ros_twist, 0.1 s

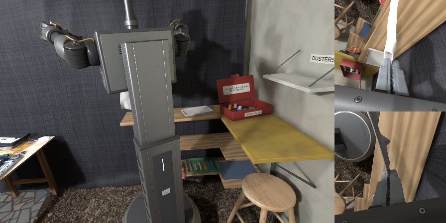R 422 -192 313, 1 13 -99, 100 -1 1, 2. L 422 12 347, -5 -53 -85, 100 -9 0, 2. Base. Camera -852 237 548, 86 -36 -36, -42 -90 -8

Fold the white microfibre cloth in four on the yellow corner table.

right_twist: {linear: {x: -0.001, y: -0.019, z: 0.063}, angular: {x: -0.33, y: 0.01, z: 0.04}}
right_gripper: {position: 0.000}
left_twist: {linear: {x: -0.001, y: -0.016, z: -0.009}, angular: {x: -0.14, y: 0.00, z: 0.21}}
left_gripper: {position: 0.002}
cmd_vel: {linear: {x: 0.000, y: 0.000}, angular: {z: 0.00}}
